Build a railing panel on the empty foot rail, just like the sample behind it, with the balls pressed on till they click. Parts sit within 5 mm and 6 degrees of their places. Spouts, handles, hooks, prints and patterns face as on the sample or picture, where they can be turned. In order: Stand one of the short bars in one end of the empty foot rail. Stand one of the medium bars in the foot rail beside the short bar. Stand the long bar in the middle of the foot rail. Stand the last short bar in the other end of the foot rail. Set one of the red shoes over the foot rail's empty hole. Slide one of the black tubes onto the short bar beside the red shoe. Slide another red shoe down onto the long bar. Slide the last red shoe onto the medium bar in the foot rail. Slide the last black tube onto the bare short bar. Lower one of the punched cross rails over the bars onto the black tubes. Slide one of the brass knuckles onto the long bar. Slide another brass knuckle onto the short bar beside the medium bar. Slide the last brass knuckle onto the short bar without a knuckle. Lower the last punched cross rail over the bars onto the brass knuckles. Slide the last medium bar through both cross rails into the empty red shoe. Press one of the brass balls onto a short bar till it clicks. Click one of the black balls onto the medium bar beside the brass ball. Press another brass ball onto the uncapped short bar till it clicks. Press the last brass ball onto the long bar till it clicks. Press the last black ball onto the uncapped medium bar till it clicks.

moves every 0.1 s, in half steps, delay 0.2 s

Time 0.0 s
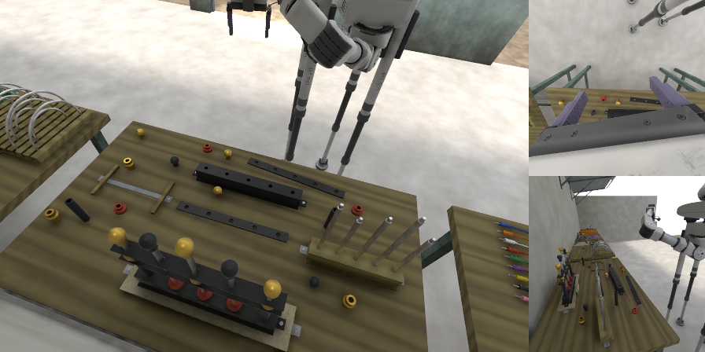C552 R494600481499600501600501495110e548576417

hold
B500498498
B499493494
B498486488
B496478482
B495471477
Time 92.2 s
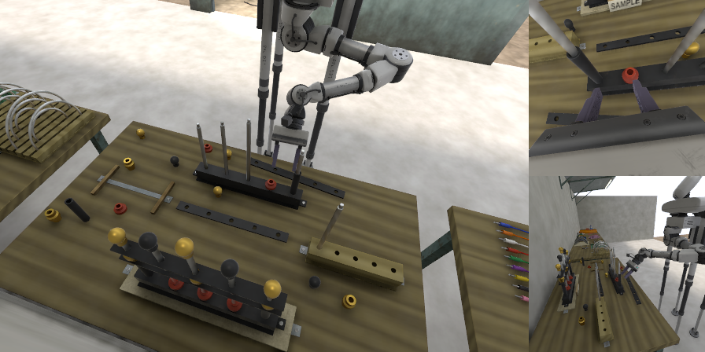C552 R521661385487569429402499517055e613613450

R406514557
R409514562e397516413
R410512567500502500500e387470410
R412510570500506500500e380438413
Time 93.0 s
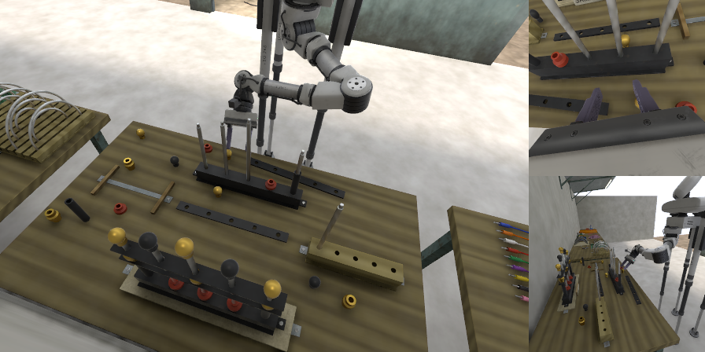C552 R480666413488568428401500516055e565607414

R419498573503516501500e352418485
R430498560502514499500e354370496
R443496544500512500500e394416507
R466506525e456492503
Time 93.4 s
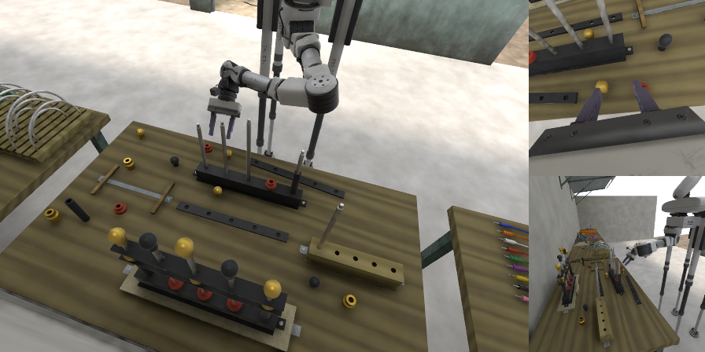C552 R465666426481569430403500526055e536594410

R485508506e484504499
R494508499502502499500e497504499
Re503504501
hold
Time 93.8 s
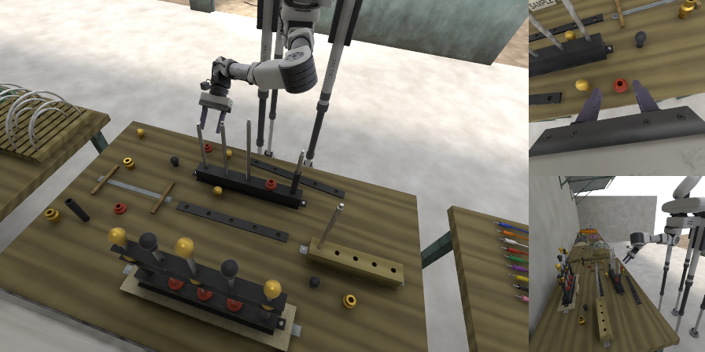C552 R459667431478569431404499529055e529593411

hold
hold
hold
R499508496
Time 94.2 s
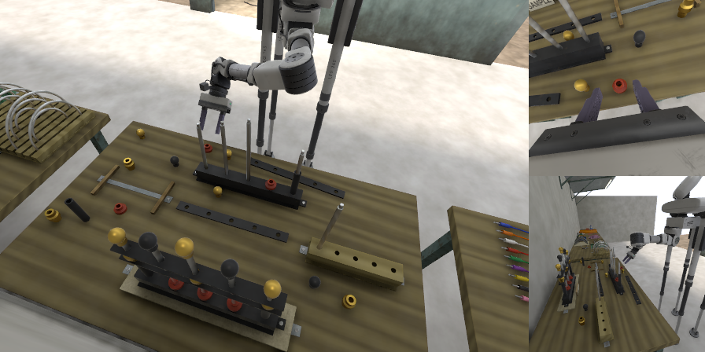C552 R458667431478570432405500530055e530593411

R498516489
R494530480
R491542472
R490552471
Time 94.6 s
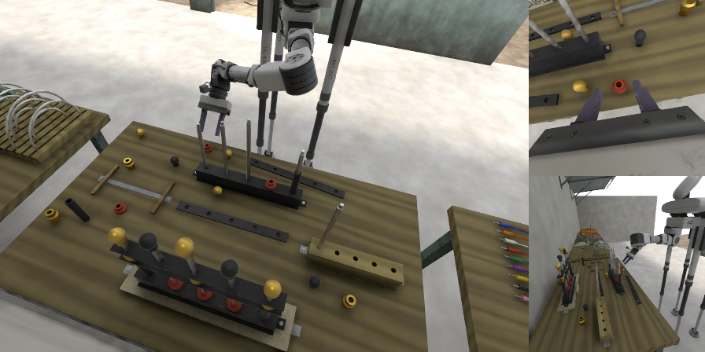C552 R458670429478570432405500530055e530595410

R492552474e496520498
R494542485
R498526494
R500514500
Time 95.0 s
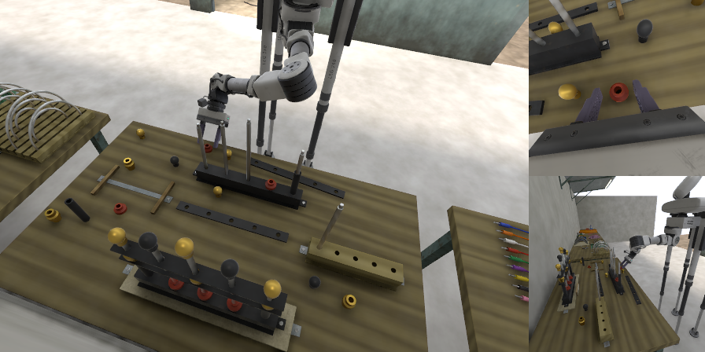C552 R456680423478570432405500530055e529599410

hold
hold
R500498500500500500460
R500498500500500500460
R500500500500500500460
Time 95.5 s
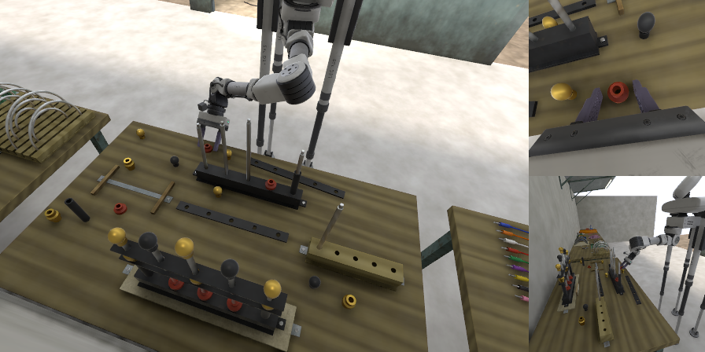C552 R456682423478570432405500530055e529601410

R500500500500500500460
R500500500500500500490
R500500500500500500490
R500500500500500500490
